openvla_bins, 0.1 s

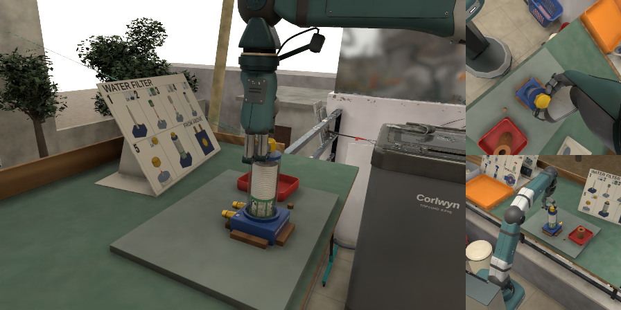R 63 -18 569, 20 58 79, -33 80 -51, 25, tips 14 30 124, 23 69 96, 4 72 101. Base. Camera 351, 4 -95 -32

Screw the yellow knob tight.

129 128 128 126 169 142 28 128 128 128 128 128 128 128 128 128 128 128 128
